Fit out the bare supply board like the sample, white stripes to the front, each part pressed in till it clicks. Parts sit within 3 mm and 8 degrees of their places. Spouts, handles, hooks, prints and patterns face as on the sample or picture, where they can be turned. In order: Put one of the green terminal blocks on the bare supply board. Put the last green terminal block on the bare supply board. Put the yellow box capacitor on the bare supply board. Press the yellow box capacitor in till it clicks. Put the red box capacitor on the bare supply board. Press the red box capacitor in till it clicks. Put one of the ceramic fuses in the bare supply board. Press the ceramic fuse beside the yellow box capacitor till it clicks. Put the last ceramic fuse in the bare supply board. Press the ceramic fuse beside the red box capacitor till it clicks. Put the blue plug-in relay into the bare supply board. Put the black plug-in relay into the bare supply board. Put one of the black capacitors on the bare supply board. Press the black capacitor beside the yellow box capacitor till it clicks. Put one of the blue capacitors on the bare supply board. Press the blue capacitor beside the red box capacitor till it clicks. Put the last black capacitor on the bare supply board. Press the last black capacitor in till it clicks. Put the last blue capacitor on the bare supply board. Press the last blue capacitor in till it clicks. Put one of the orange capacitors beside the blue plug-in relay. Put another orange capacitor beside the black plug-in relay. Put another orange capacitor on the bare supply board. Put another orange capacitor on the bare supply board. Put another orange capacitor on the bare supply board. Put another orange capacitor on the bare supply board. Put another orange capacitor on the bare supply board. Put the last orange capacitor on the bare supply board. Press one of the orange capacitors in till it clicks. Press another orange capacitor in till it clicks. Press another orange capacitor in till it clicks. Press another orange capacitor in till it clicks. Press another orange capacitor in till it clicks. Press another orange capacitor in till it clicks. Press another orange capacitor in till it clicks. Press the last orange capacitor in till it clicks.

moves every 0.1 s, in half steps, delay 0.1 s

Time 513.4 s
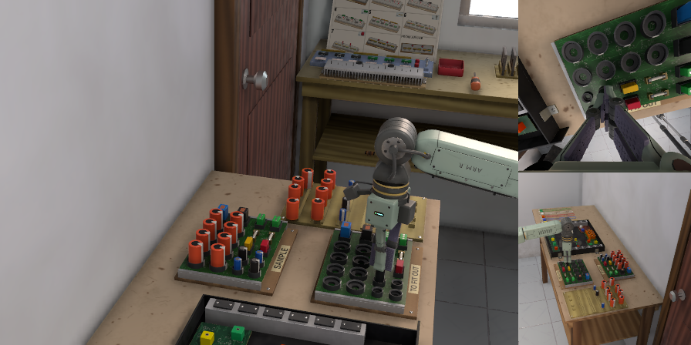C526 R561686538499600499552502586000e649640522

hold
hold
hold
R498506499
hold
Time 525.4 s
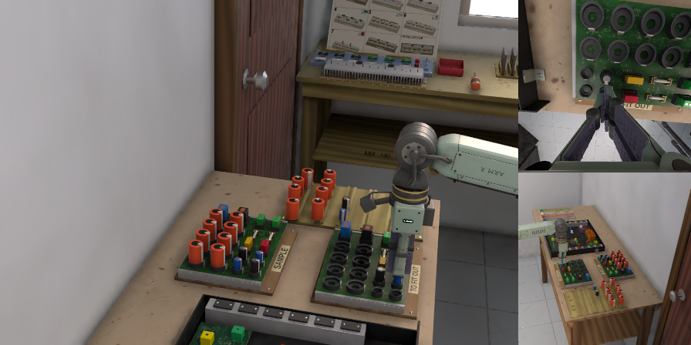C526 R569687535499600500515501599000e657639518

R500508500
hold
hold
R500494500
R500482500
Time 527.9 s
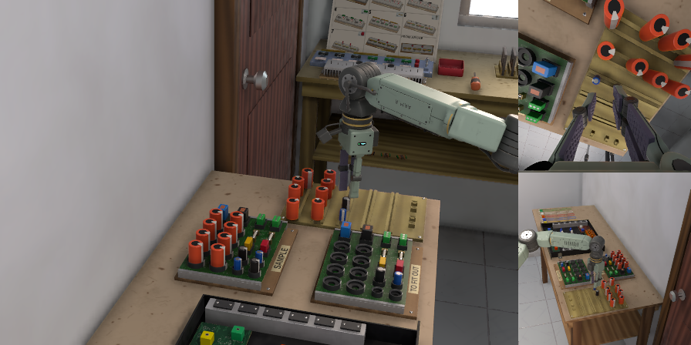C526 R554683611500600500480500598028e622630550

R496506522
R499502506
hold
hold
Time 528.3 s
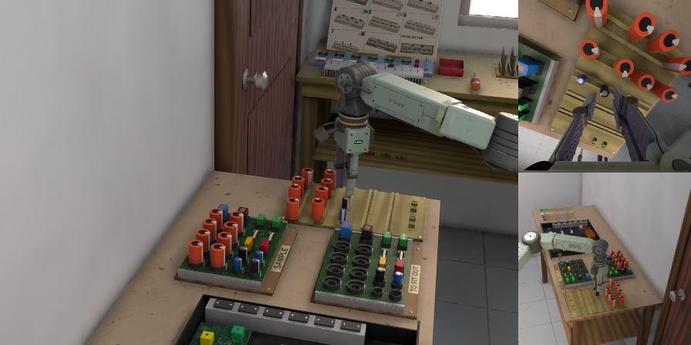C526 R553685615500600500477500597028e619631554

R500506500500502500500
R502512501
R502522501
R500528500
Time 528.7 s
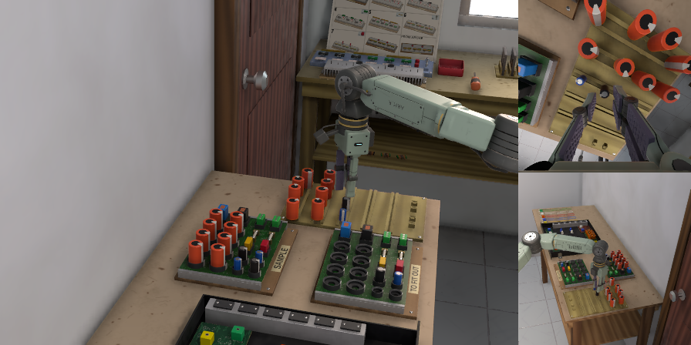C526 R554686616500600500478500597028e619632554

R498534499
R498534499
R500524500
R502514501
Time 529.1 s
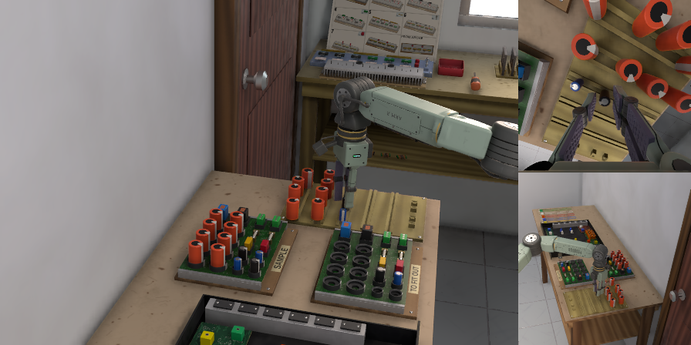C526 R553693615500600500478500597028e619635553

hold
hold
hold
R498500499500500500472
hold
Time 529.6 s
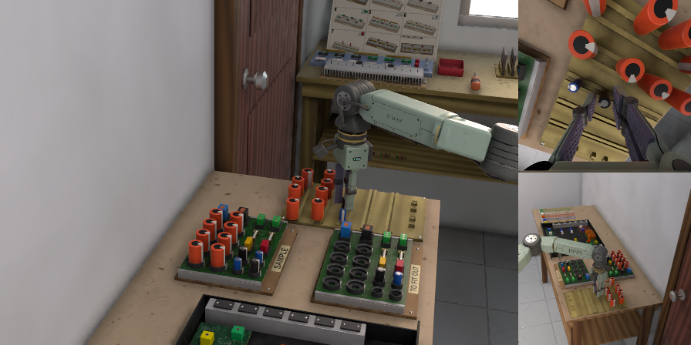C526 R554694616500600500478500597028e619635553

hold
hold
hold
hold
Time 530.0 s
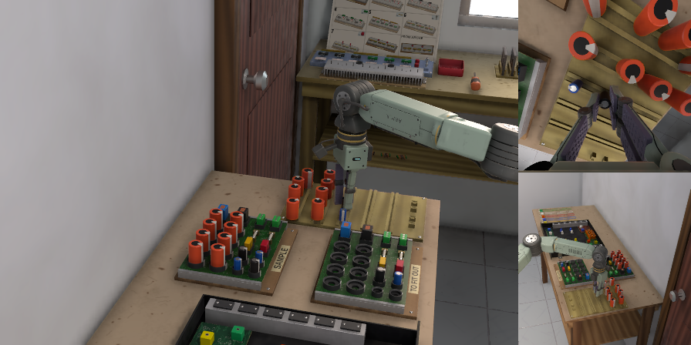C526 R553694615500600500478500597016e618635553

hold
hold
R502490496
R503472488500498500500
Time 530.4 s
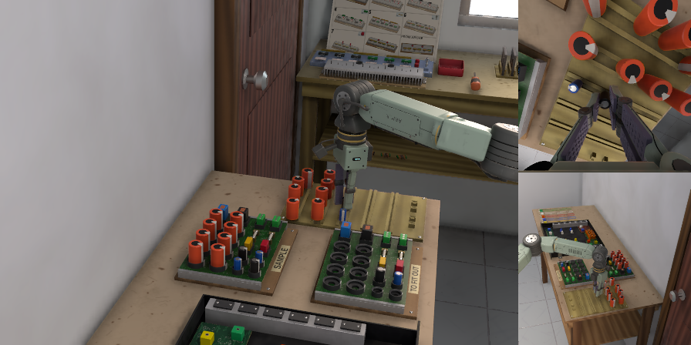C526 R553694616500600500478500597015e618635553

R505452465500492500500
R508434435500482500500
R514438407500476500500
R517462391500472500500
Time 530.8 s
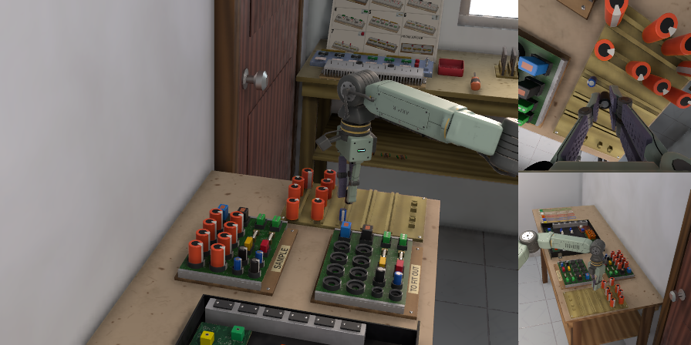C526 R555685608500600500471500596015e623631549

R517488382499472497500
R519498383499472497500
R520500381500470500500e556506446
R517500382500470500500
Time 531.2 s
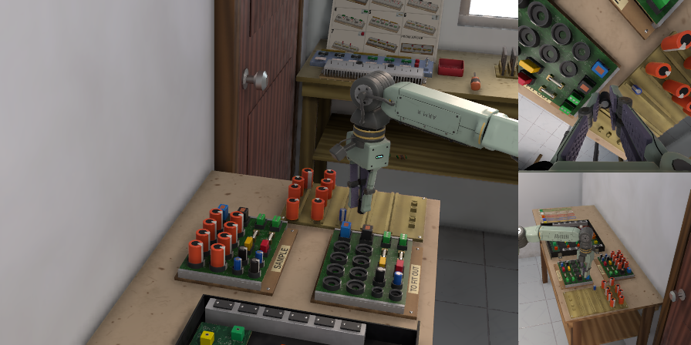C526 R558680583500600500452500588016e635628536

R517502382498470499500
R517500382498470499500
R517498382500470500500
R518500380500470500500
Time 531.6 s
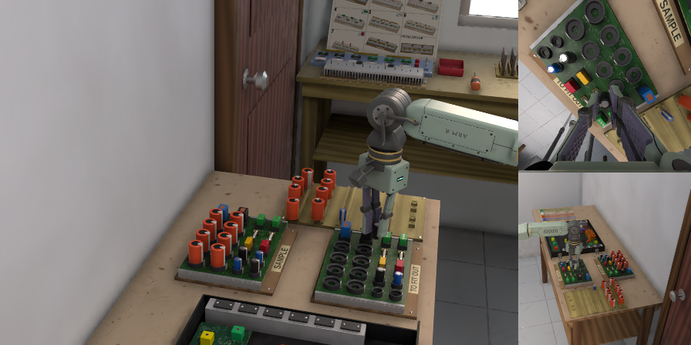C526 R562680558500600500433500575016e647629527

R517504387498472499500
R516506395498474499500
R512514422498480499500
R508528453497488501500
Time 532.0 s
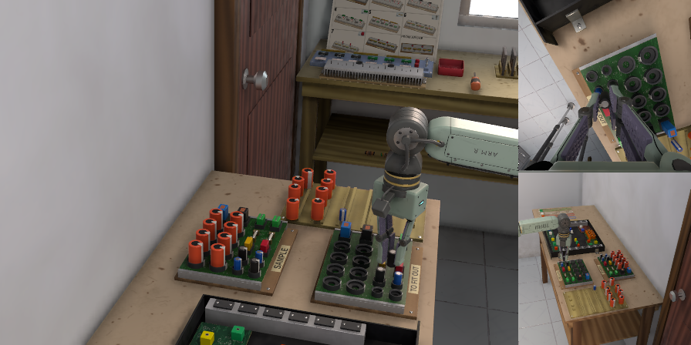C526 R566681533500600500419500559015e655630522

R503528479
hold
R500502500500500500500
hold
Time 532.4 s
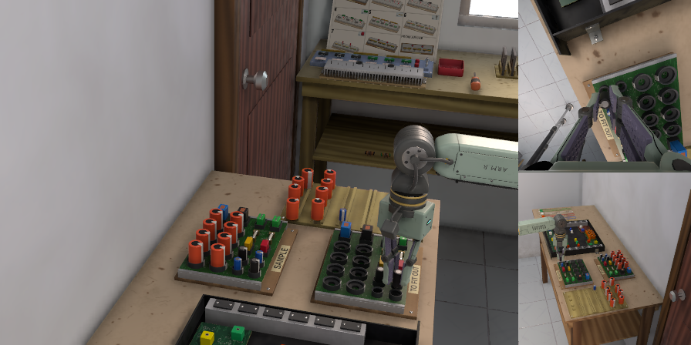C526 R567685526500600499416500554015e657632520

hold
R499510502
R499522502
R498526499
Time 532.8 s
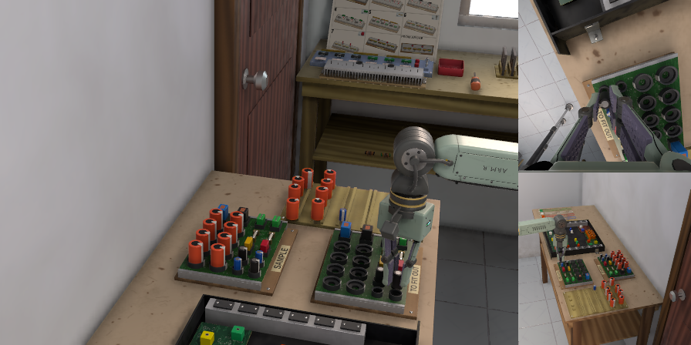C526 R567687527500600499416500554015e657632520

R498524499
R500526500
R500532500
R500526500
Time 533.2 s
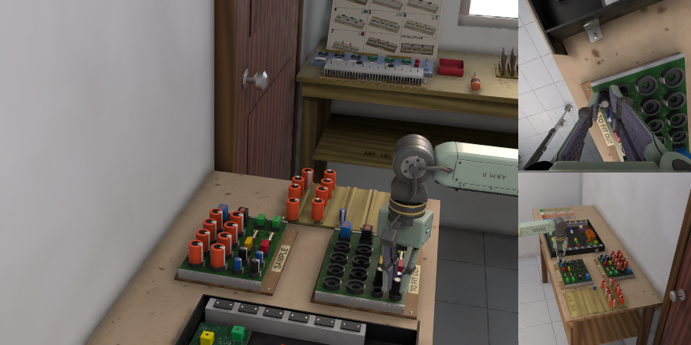C526 R567690526500600499416500554015e657634520

R499516502
hold
R499514502
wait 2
R499514502503500499510
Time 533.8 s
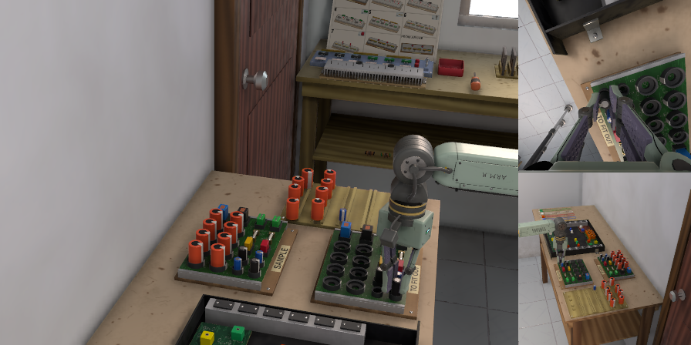C526 R567690526500600499416500554015e657634520

R499514502503500499508
hold
hold
R500492500
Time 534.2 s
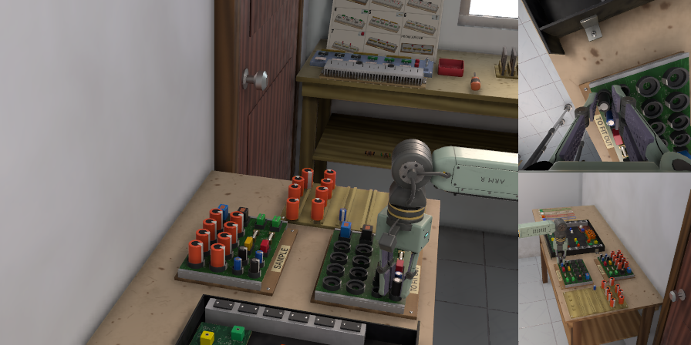C526 R567692527500600500416500554023e657635519

R500478500
R500468500
R500468500
R498478499
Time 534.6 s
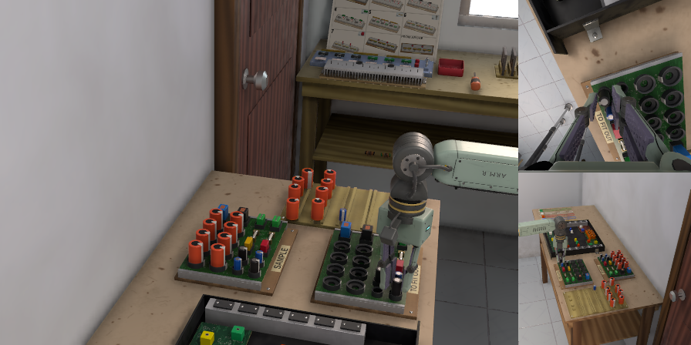C526 R567687527500600500416500554023e657633520

hold
hold
hold
R502500501500498500476
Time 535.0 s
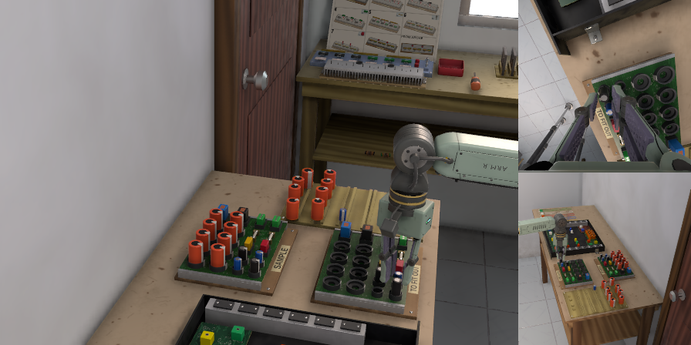C526 R567685526500600500416500554024e657632520

hold
R500500500
hold
hold
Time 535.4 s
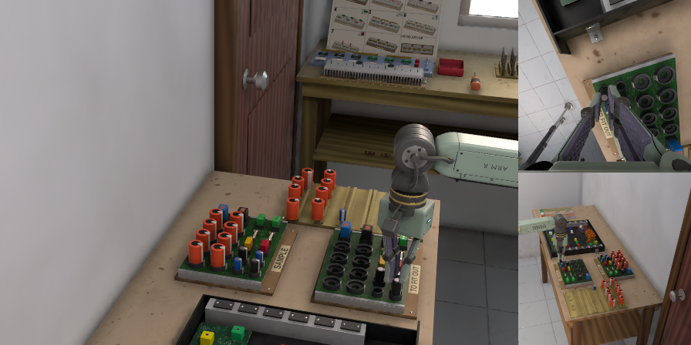C526 R567685527500600500415500553006e657632520

hold
R500510500
R500524500
R501534498
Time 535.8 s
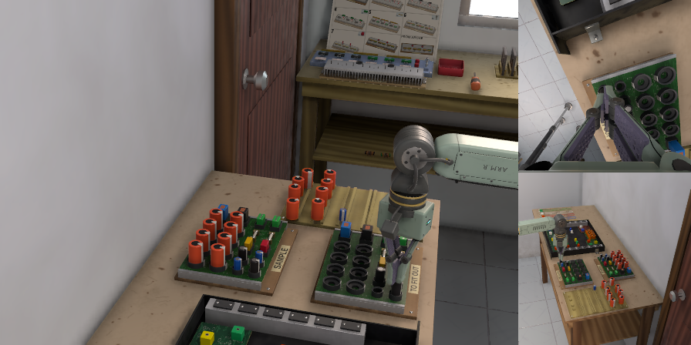C526 R567685527500600500415500553000e657632520

R501546498
R501552498
R500546500
hold
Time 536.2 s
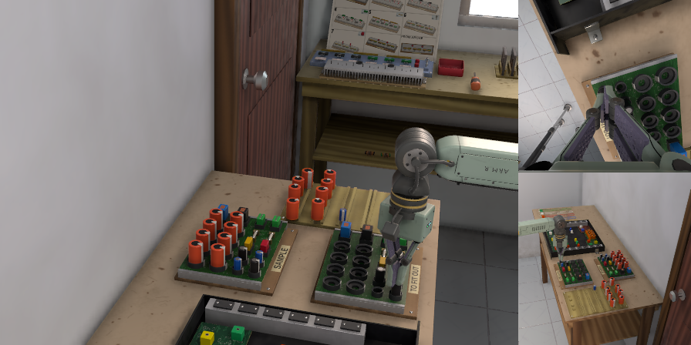C526 R567686527499600499415499553000e657633520

hold
R501536498
R501518498
R500510500
R500508500
